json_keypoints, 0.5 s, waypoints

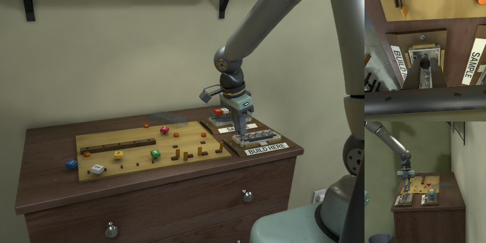R 438 44 57, 1 -28 -96, 100 3 0, 16. Base. Camera -296 517 433, 86 -33 -38, -35 -94 2
{"arm": {"points": [437.1, 76.6, 172.6, 420.0, 43.1, 57.2, 456.4, 44.0, 57.2]}, "base": [0.0, 0.0, 0.000]}

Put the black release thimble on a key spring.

{"arm": {"points": [436.9, 72.2, 165.4, 423.2, 38.8, 50.0, 452.7, 39.6, 50.1]}}
